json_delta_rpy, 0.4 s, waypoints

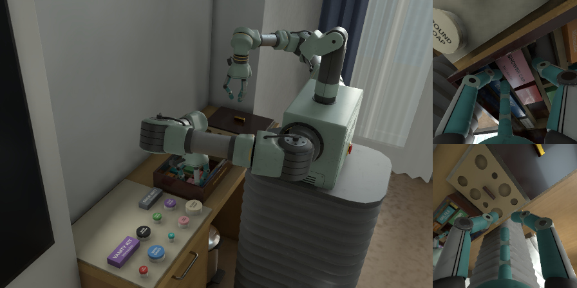R 419 -338 227, 0 0 -100, -94 -34 0, 26, tips 0 -21 147, 18 10 147, -18 10 147. L 405 35 39, -9 2 -100, 100 1 -9, 41, tips 0 58 147, 12 -7 147, -12 -6 147. Base. Camera -150 1165 985, 34 -78 -52, -90 -42 5

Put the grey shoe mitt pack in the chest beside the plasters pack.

{"right": {"position": {"x": -0.1, "y": 0.6, "z": 0.2}, "rotation": {"roll": 0.1, "pitch": 0.3, "yaw": -0.5}, "thumb": {"thumb_x": 0.0, "thumb_y": -0.5, "thumb_z": 0.2}, "index": {"index_x": 0.3, "index_y": 0.1, "index_z": 0.1}, "middle": {"middle_x": -0.3, "middle_y": 0.1, "middle_z": 0.1}}, "left": {"position": {"x": 9.1, "y": 4.3, "z": 30.0}, "thumb": {"thumb_x": 0.0, "thumb_y": -0.2, "thumb_z": 0.0}, "index": {"index_x": -0.2, "index_y": -0.2, "index_z": 0.5}, "middle": {"middle_x": 1.0, "middle_y": -1.0, "middle_z": -0.5}}, "base": {"forward": -0.1, "left": 0.2, "turn_left": 0.0}}
